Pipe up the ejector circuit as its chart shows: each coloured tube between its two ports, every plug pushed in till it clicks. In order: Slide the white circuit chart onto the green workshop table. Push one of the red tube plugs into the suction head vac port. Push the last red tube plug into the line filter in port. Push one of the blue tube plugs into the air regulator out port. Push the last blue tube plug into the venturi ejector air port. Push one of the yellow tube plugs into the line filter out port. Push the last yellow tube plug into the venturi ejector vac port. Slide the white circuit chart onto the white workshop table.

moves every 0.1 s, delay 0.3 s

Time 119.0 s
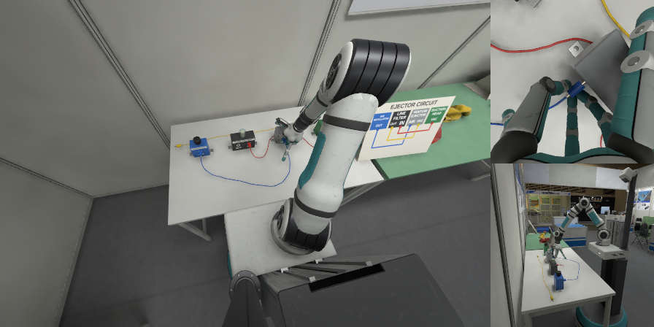C559 R557680395481596519598517513013t500485647i613463629m509512646r492510647l389464631e553541321

R499499505t500522485i494502505l506502505
Rt500525482i494502505m488479485r514481484l504502503
R500499504t500528479m487477482r516479481l503501502
Rt500530476m486475480r518477479
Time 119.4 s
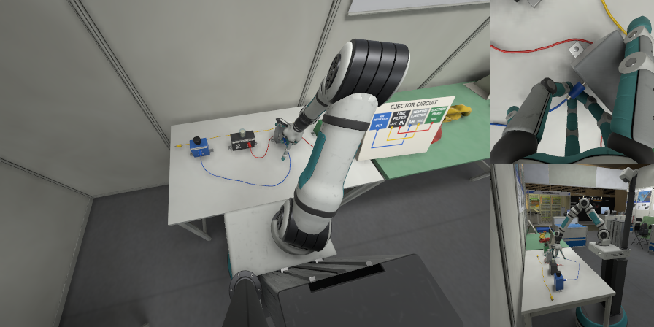C559 R557680395481596519598517513009t500488646i606466635m507512646r493510646l396466637e553541321

Ri494502504
Rr518478479
R501500505l498499498
R501499506i494502504m487475480
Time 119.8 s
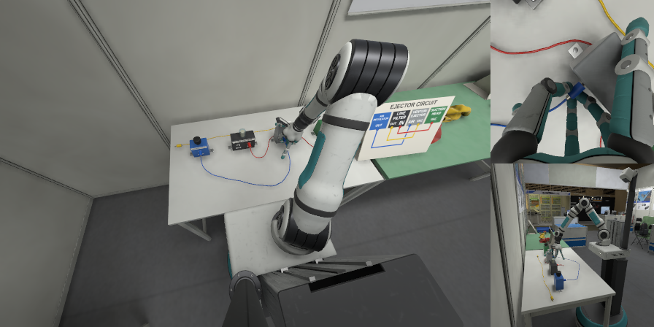C559 R557680396480596519598517513009t500488646i606466636m506511645r492509646l402468642e553541322

R501499507
R501499507i494502504
R501499508
R500498507i494502504r519478478
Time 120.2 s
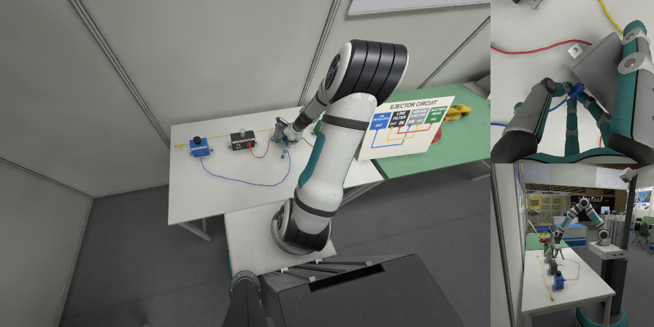C559 R557680396480596519598517514009t500488646i603467637m506511645r492510646l405469643e553541322

R500498507i493502504
R500499508
R500500508t499530477i493502504m488475481
R501500509t500531475i493503504m486476480r517477479
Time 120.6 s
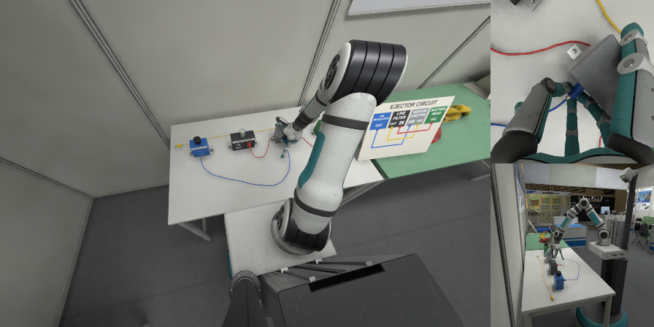C559 R557680397480596519598517513009t500488646i600467639m506511645r492509646l405469643e553541322

hold
R501499510
hold
hold
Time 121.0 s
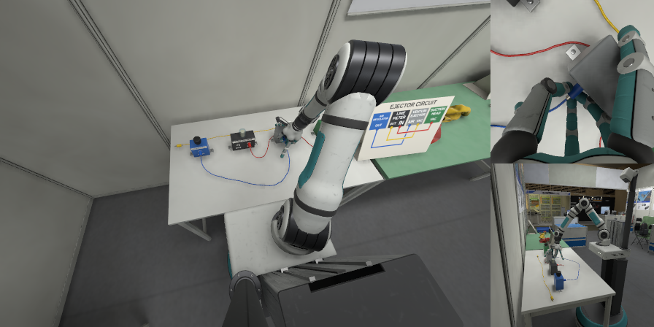C558 R557680397480596520598517512008t500488646i597468640m505511645r492509646l405469643e553541323

hold
R501499506
R502499503
R503499499
R503499497499499499500
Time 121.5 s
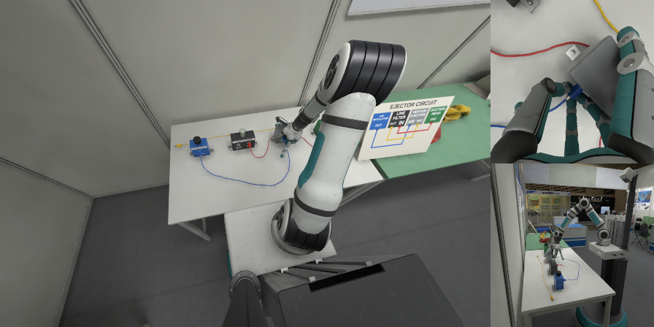C558 R557680398480596520598517512008t500488646i597468641m504512645r492509646l405469643e553541323

R503499497
R502499497
Rm485477479r516478480
hold
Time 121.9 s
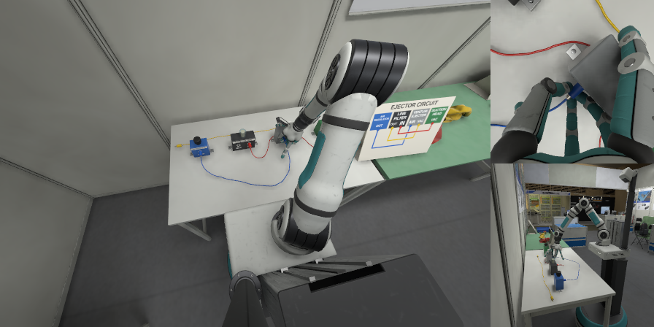C559 R557680396481596519598517513008t500488646i598468640m506511645r493509645l405469643e553541321

hold
R502499498
R502499500t500524483i495501503m487482485r512483486l496499497
Rt500509495i498501501m495493496r504494496l499500499
Rt500499500i500501500m501500500r501500500l499500500
Ri500501500m501500500r500501500
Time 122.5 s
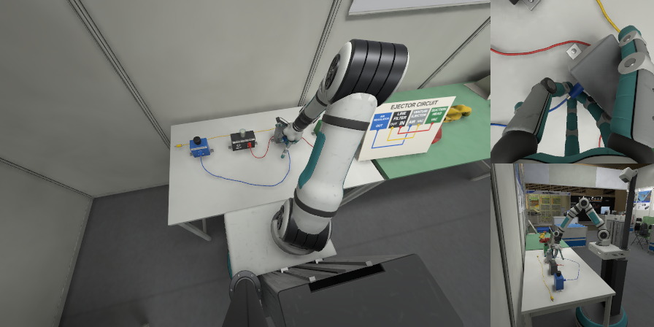C559 R557680396481596519598517513008t500488646i598468640m506511645r493509645l405469643e553541321

Rt500500499i499500501m501500499
Ri499500501m501501499r500501499
Rt500498499i501499499m503503500r498503500l496499498
Rt500495499i504499497m506505500r497505500l492497495
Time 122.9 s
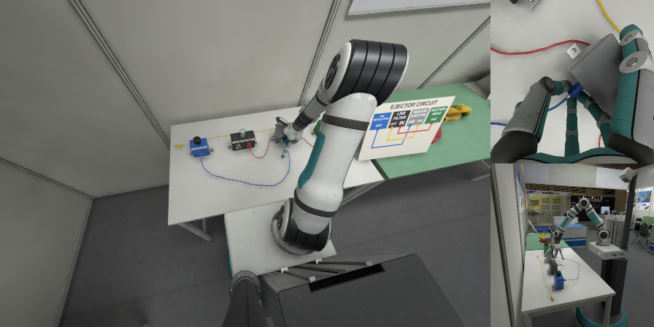C559 R557680396481596519598517513012t500485647i599468639m506512646r492510646l406469644e553541321

Rt500494500i509497494m508506501r497505501l489496492
Rt500496501i511497492m509506502r498504501l492498494
Rt500499501m509505502l494498495
Ri503499497m509503502l494498495
Ri502499498l493498494
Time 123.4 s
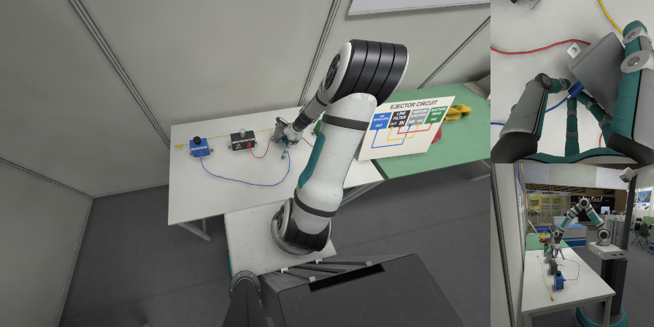C559 R557680396481596519598517513021t500480646i605466636m508515645r489514646l398467639e553541322

Ri503499497m509502502
hold
R501497502m508501502
R502492501m508501502
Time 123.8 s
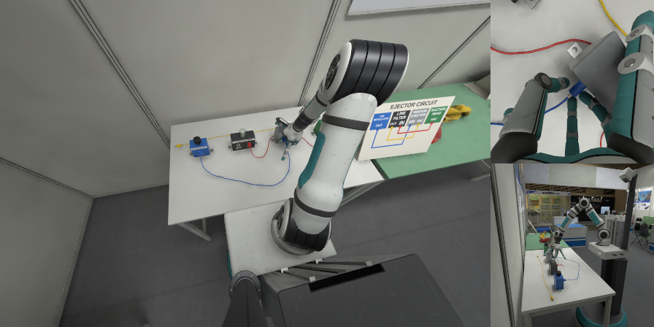C559 R557680396481596519598517513026t500479647i611464631m511518646r488516647l390464632e553541322

R503485499
R504477497m507499501
R503472495500498500500m504499500
R502467494500494499500m502499500
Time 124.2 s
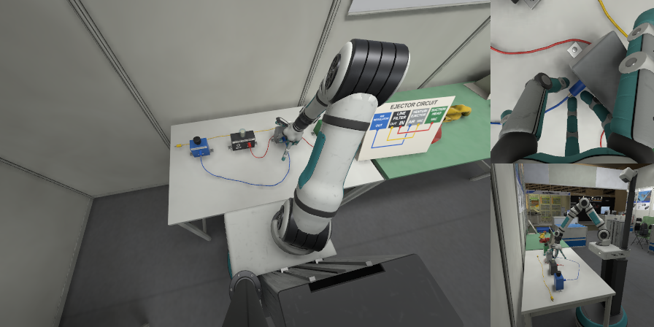C559 R557679395481596519598517512027t500479647i612464630m513520647r488516647l388464630e553540320

R502467493500490499500m498499500
R502477495500486499500m495499499
R501489498500483498500m494499499
R501496500500482498500
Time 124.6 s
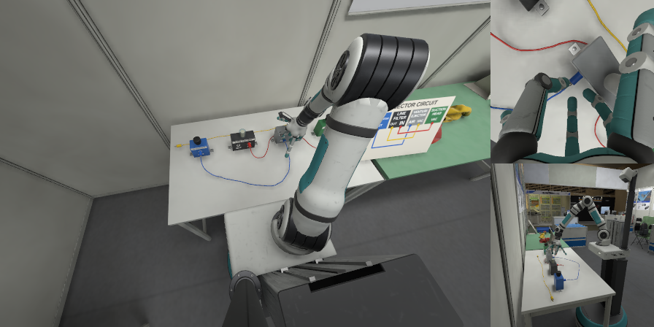C559 R559668394481596519597516517029t500479647i612464630m519518648r488516647l388464630e551535312

R500498500500482498500
R501498499500482498500
R501497499500481498500
R500497499500481498500
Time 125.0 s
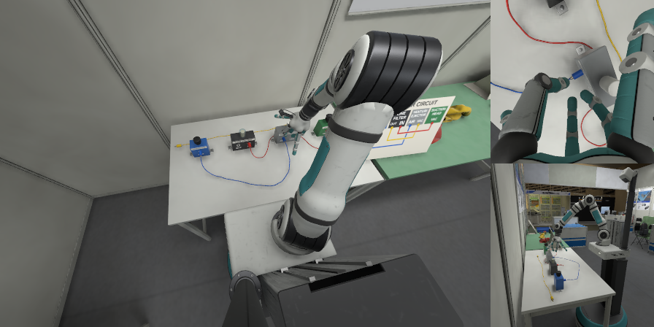C559 R559661393479597514591514540026t500479647i612464630m513518647r488516647l388464630e551534310

R500497500500482498500
R500498499500482498500
R500498499501482498500
R500497500501482498500
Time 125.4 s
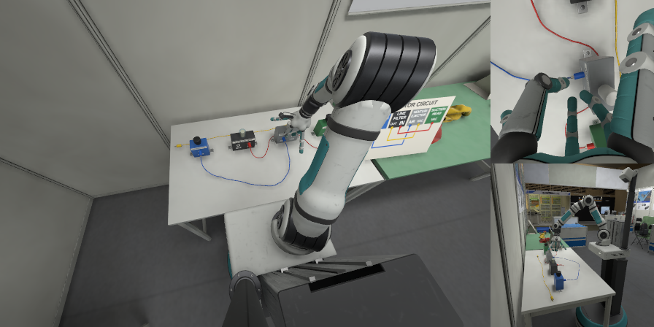C559 R559660393479597508576511564026t500479647i612464630m513517647r488516647l388464630e551535311

R500497499500482498500
R500498499500482498500
R500498500501482498500
R500497499500482498500
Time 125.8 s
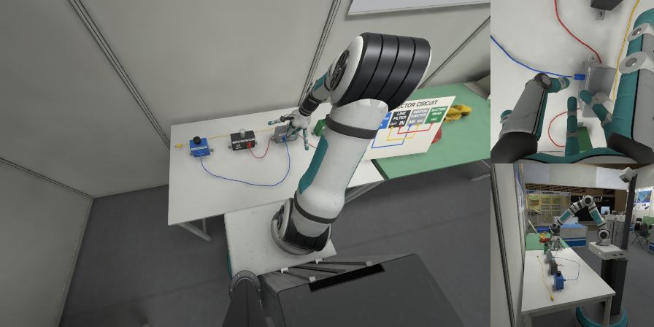C559 R559660393481598503555508583026t500479647i612464630m513517647r488516647l388464630e551536313

R500497499500482498500
R500498499500482498500
R500498499500482498500
R500497500501482498500
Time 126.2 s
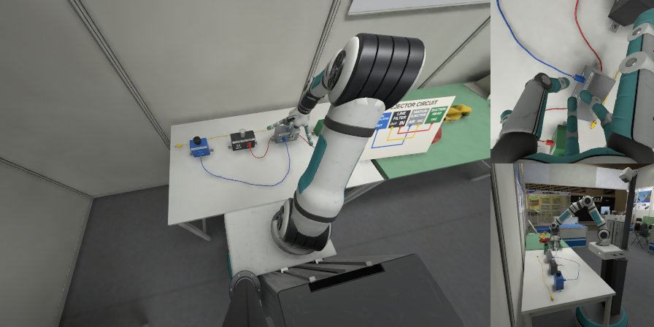C559 R559659393484599499530506595026t500479647i612464630m513517647r488516647l388464630e550536314

R500497500501482498500
R500498499500481498500
R500498499500482498500
R500497499500482498500
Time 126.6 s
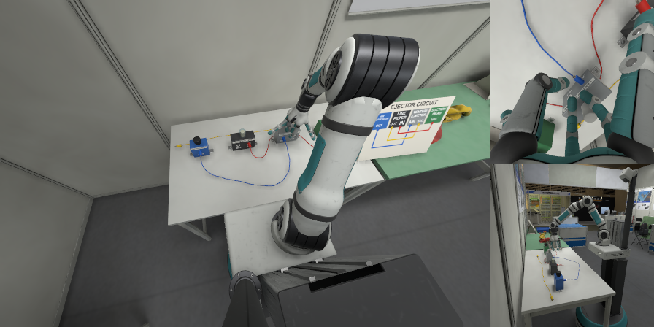C559 R559658393488599495502505600026t500479647i612464630m513517647r488516647l388464630e549536315

R500497499501482498500
R500497499501482498500
R500497499500482498500
R499498500500482498500
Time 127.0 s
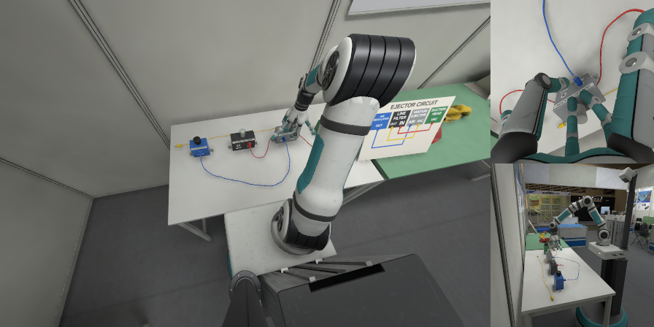C559 R559657392493599492473505596026t500479647i612464630m513517647r488516647l388464630e548537315

R497498500501482498500
R496498499501482498500
R495498498500482499500
R492498499500481499500
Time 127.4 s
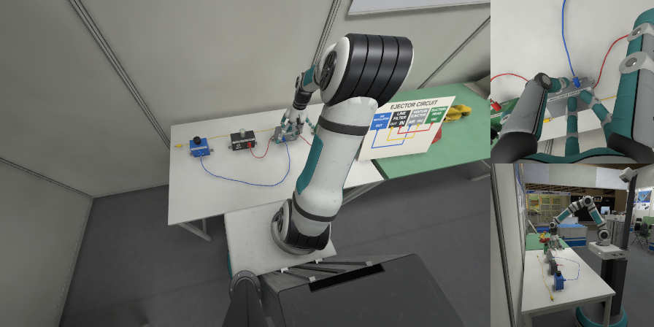C559 R559657393498600492448506585026t500479647i612464630m513517647r488516647l388464630e547536315

R490498499501481499500
R488498499501482499500
R485498499501482499500
R480498499501482499500
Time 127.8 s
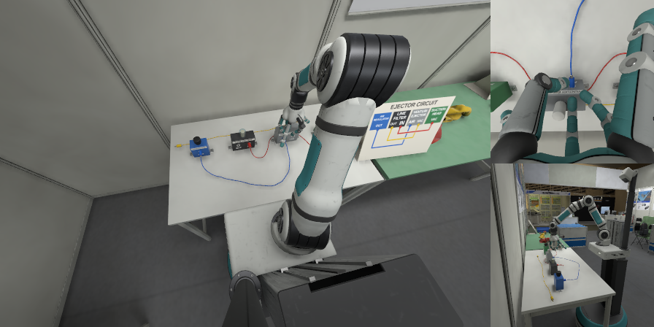C559 R556656393502600493426507566026t500479647i612464630m513517647r488516647l388464630e545536314

R476498499502482499500
R470499499502482500500
R465499500501482501500
R461499500501482501500
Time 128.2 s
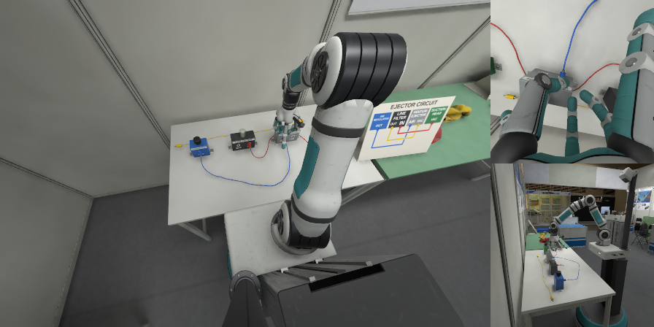C559 R549655393506600495410507543026t500479647i612464630m513517647r488516647l388464630e542535312

R460499500502482501500
R460499499502482502500
R460499499501482502500
R460500500501482501500
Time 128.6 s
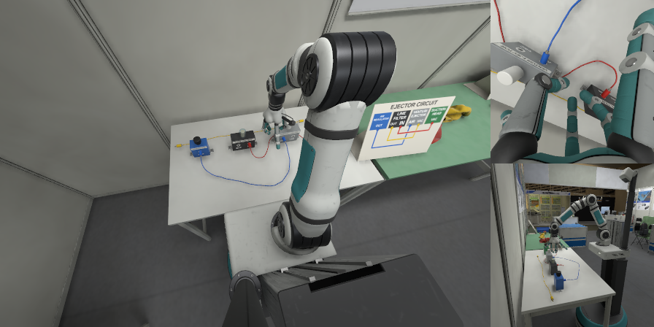C559 R534655393507600499402507516026t500479647i612464630m513517647r488516647l388464630e537534311

R460500500502481501500
R461499500502481502500
R461498500501482502500
R460499500501482501500
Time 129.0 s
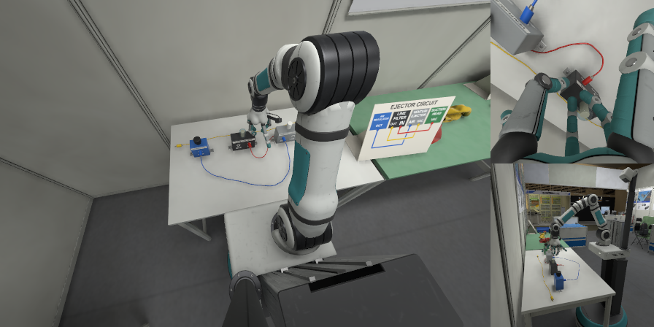C559 R515656393505600503401505488026t500479647i612464630m513517647r488516647l388464630e531534310

R460500500502482501500
R461499499502482502500
R461498499501482502500
R461499500500482502500
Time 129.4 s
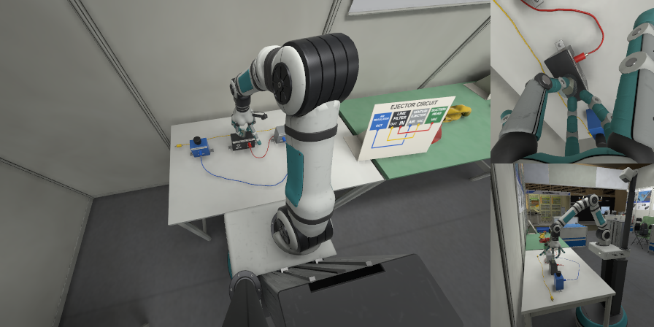C559 R497655394503600506409505460026t500479647i612464630m513517647r488516647l388464630e526535311

R460499501500482502500
R460500500501482502500
R461499500501481502500
R461499500500481503500
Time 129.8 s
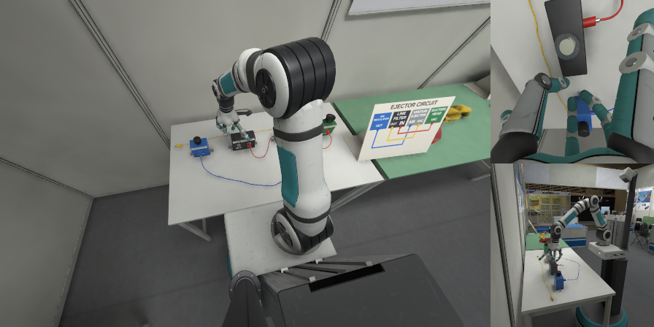C559 R479655394499600508423504436026t500479647i612464630m513517647r488516647l388464630e520538313

R461499500499482503500
R461499500500482502500
R461499500500482502500
R461499500500482502500
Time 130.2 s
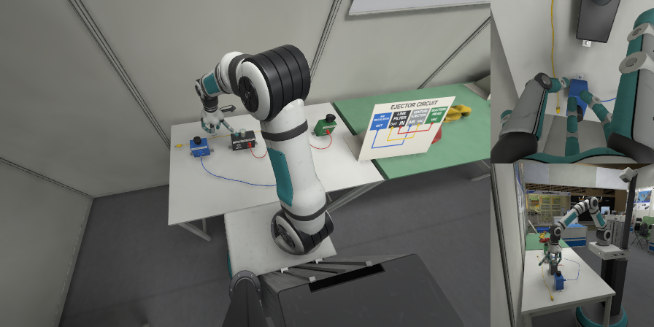C559 R460656394494600507445503417026t500479647i612464630m513517647r488516647l388464630e513542316

R461499500500482503500
R460499500500482503500
R461498500500482502500
R461498500499482502500
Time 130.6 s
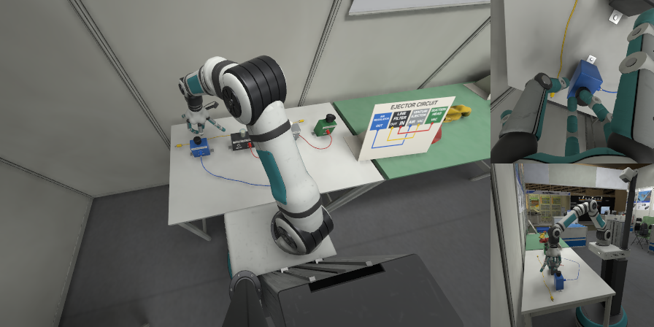C559 R442656395490599504470501404026t500479647i612464630m513517647r488516647l388464630e505548319

R461500500499482502500
R461503501500482503500
R461507500500482503500
R465517500500484502500
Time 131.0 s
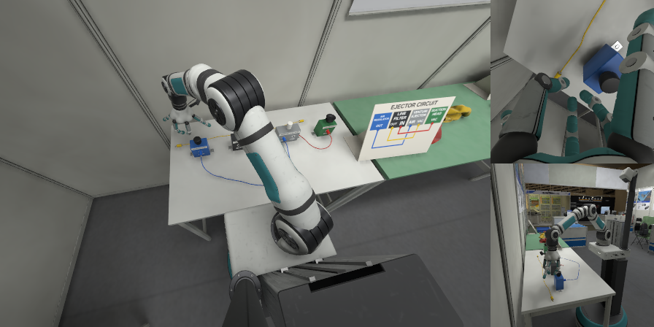C559 R424655395487599500498500400026t500479647i612464630m513517647r488516647l388464630e496557323

R471528500500487502500
R482535500500491502500
R492536500500496501500
R498529499501499501500
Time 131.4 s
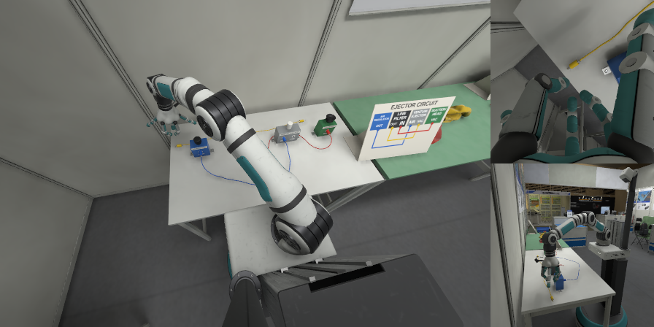C559 R406660395485599495525499403026t500479647i612464630m513517647r488516647l388464630e486572328

R501519499
R502508499
hold
R501499499500500500500
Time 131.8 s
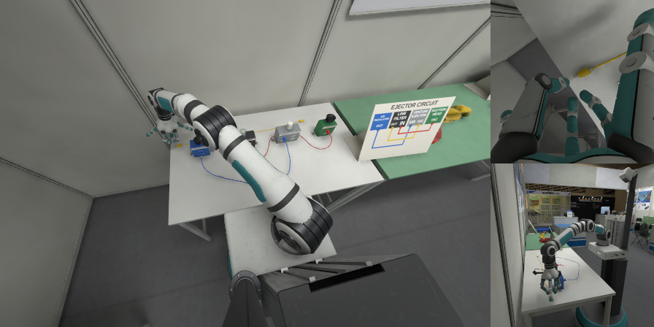C559 R401675395484599494534500406026t500479647i612464630m513517647r488516647l388464630e481584330

hold
hold
hold
hold
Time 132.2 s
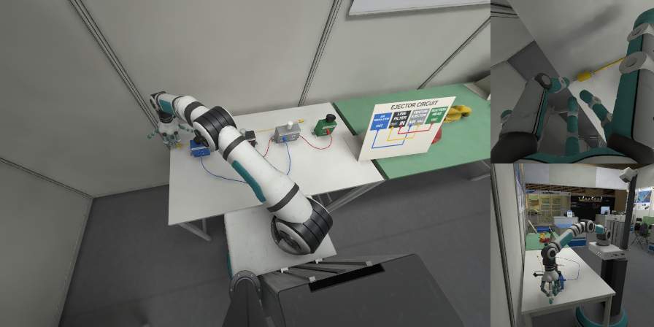C559 R401678395484599494534500406026t500479647i612464630m513517647r488516647l388464630e481585331

R502498499
R503497499
hold
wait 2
R507504499
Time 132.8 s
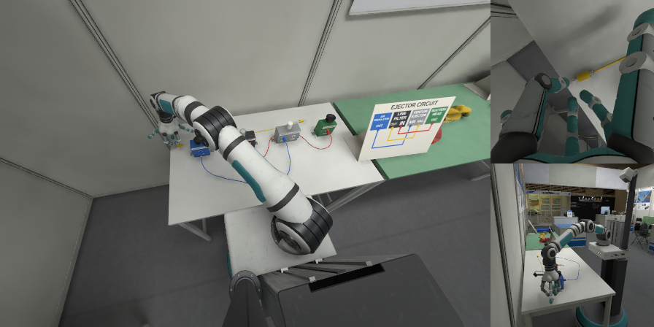C559 R401677395484599494534500406026t500479647i612464630m513517647r488516647l388464630e481585331

R513510499
R516513500500501500500
R516514500
R511514500
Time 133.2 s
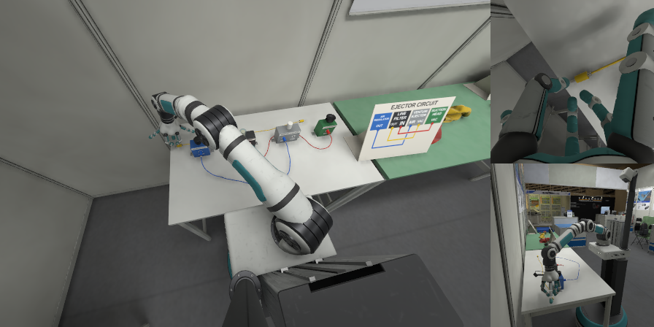C559 R403679395484599494534500406026t500479647i612464630m513517647r488516647l388464630e482584331

R506512499
R503511499
R501509499
R501505499
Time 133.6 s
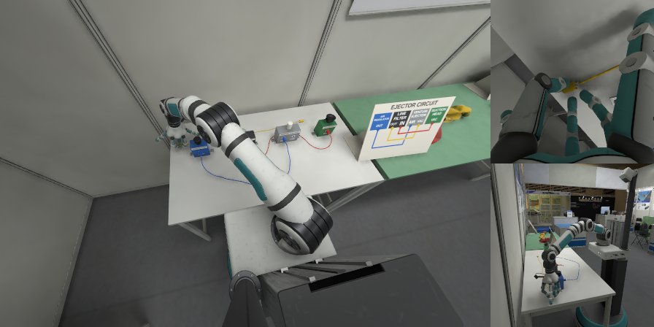C559 R408686395484599494533500406026t500479647i612464630m513517647r488516647l388464630e483582332

Rt500504500i501500499m499498501r502497500
Rt500505500m499498501r503496500
Rt500505500m499498501r503496500
Rt500505500m499497501r503496500
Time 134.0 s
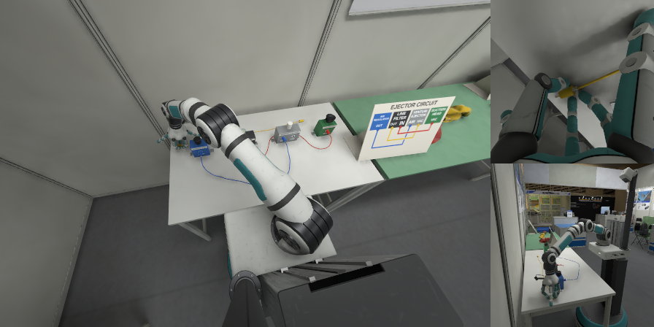C559 R408688396484599494533500406024t500479647i612464630m511516645r488516647l388464630e483584333

Rt500505500r503495500
Rt500499500m499497501r500499499
Rt500506496m499497498r504494496
Rt500519488i499500501m492488491r511484488l502500502
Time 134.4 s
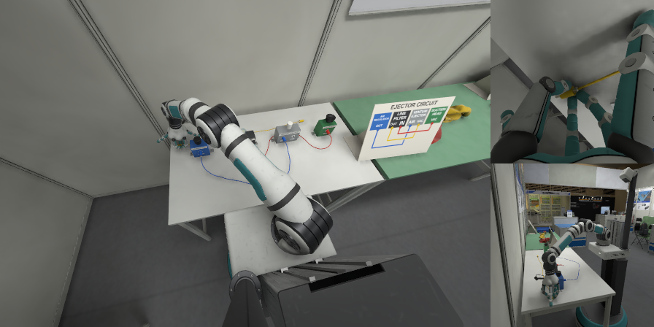C559 R408688396484599495533500406015t500485647i611464631m508512646r491513648l388464630e483584332

Rt500530478i496501503m487481484r517477481l505501505
Rt500532475i493502506m485479481r518475478l507502506
Rt500530476l508503506
Rt500530476i494502505m485478481l506502505
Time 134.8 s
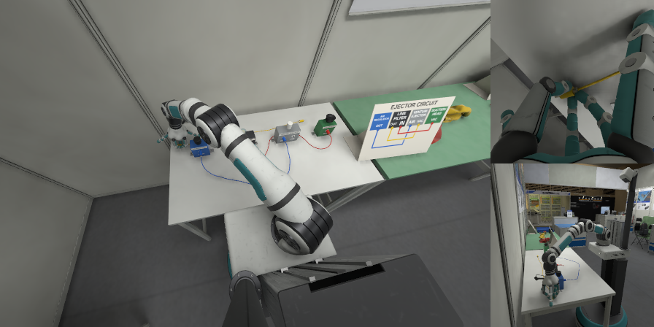C559 R408688396484599495533500406011t500487646i611464631m507511645r492512647l388464630e483584332

R501502498i492502506l503501502
hold
Ri494502505l501500500
R501498498499501501500
